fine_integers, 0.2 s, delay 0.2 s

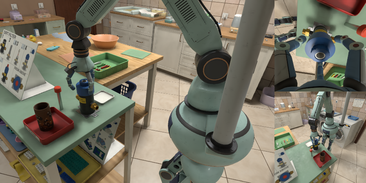R 491 73 978, 0 0 -100, 86 -51 0, 85, tips 0 -51 146, 44 25 146, -44 25 146. Base. Camera 52 662 1391, 26 -81 -52, -94 -34 5
49121,7312,97757,27299,15546,24,8511,0,-5064,14617,4391,2521,14633,-4367,2514,14640,0,0,0

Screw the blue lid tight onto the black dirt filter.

49138,7297,97773,17365,26187,33,8569,0,-5151,14620,4462,2590,14631,-4444,2525,14639,-23,-5,-3
